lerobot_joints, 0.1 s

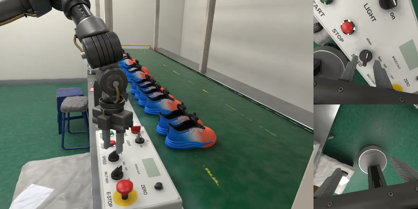R joints 157 -9 -135 89 -25 66 -159, 457 14 1176, 0 0 -100, 0 -100 0, 110. L joints -34 125 1 111 -46 15 38, 403 537 874, 0 0 -100, 100 0 0, 36. Torso joints 657. Camera 760 105 1236, -42 83 -37, 88 47 5
{"right_j1.pos": 156.8, "right_j2.pos": -9.2, "right_j3.pos": -135.3, "right_j4.pos": 89.2, "right_j5.pos": -25.1, "right_j6.pos": 65.9, "right_j7.pos": -158.6, "right_grip.pos": 100, "left_j1.pos": -33.7, "left_j2.pos": 125.2, "left_j3.pos": 1.1, "left_j4.pos": 110.9, "left_j5.pos": -45.6, "left_j6.pos": 15.0, "left_j7.pos": 38.0, "left_grip.pos": 33, "t1.pos": 656.9}

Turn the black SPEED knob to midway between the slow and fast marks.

{"right_j1.pos": 156.8, "right_j2.pos": -9.2, "right_j3.pos": -135.3, "right_j4.pos": 89.2, "right_j5.pos": -25.1, "right_j6.pos": 65.8, "right_j7.pos": -158.6, "right_grip.pos": 100, "left_j1.pos": -36.3, "left_j2.pos": 124.6, "left_j3.pos": 1.8, "left_j4.pos": 110.6, "left_j5.pos": -44.5, "left_j6.pos": 13.3, "left_j7.pos": 38.1, "left_grip.pos": 33, "t1.pos": 656.9}
